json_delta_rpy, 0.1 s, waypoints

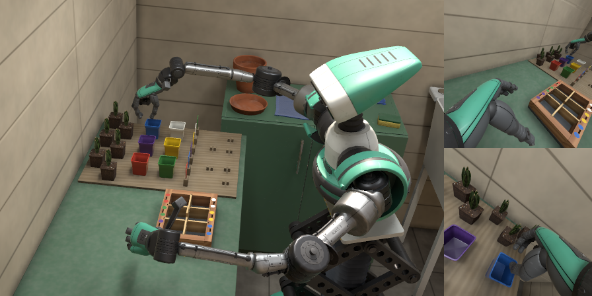R 664 -462 954, 0 -1 -100, 98 -19 1, 26, tips 15 26 124, 23 67 125, 6 67 125, -10 40 66, -21 39 60. L 621 251 983, -34 -61 -72, -87 49 0, 96, tips 15 12 123, 21 -106 124, 4 -106 125, -13 -107 122, -28 -104 102. Base. Camera 632 1388 1964, -12 -84 -52, -99 9 7

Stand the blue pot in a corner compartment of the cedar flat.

{"right": {"position": {"x": 0.0, "y": 2.1, "z": -13.8}, "rotation": {"roll": -0.1, "pitch": 0.2, "yaw": 0.1}, "grip": 0.17, "thumb": {"thumb_x": 0.0, "thumb_y": 5.8, "thumb_z": 0.5}, "index": {"index_x": 0.0, "index_y": -6.2, "index_z": 0.0}, "middle": {"middle_x": 0.0, "middle_y": -6.4, "middle_z": 0.0}, "ring": {"ring_x": -0.1, "ring_y": 0.7, "ring_z": -0.8}, "little": {"little_x": -0.2, "little_y": -0.1, "little_z": -0.3}}, "left": {"position": {"x": 0.6, "y": 0.1, "z": -0.2}, "rotation": {"roll": -0.1, "pitch": 0.0, "yaw": 0.4}}, "base": {"forward": 0.1, "left": -0.2, "turn_left": 0.0}}
